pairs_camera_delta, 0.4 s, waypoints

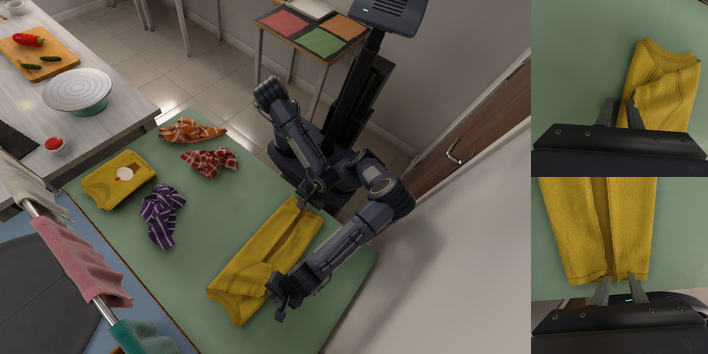R 153 107 995, -16 45 88, -78 -60 17, 33. L 26 389 825, -34 56 76, -79 -60 9, 24. Base. Camera 1747, 7 -51 -86

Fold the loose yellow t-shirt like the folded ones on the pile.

R: position x=-10 y=-16 z=-14 rotation rx=-2.0 ry=+0.7 rz=-5.3 grip=+4 | L: position x=+11 y=-20 z=-25 rotation rx=-3.5 ry=+6.7 rz=+0.6 grip=+15 | base forward=+0 left=+0 turn_left=+0.0
